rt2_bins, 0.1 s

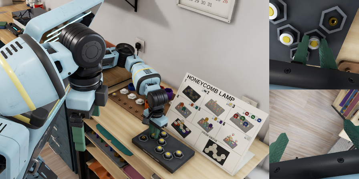R 349 -254 500, 0 0 -100, 0 100 0, 110. L 494 242 48, 1 0 -100, -76 65 -1, 22. Base. Camera 509 -712 927, -10 83 -55, 99 15 4

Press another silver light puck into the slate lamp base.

0 128 128 128 128 128 128 0 128 128 128 128 127 128 179 128 128 128
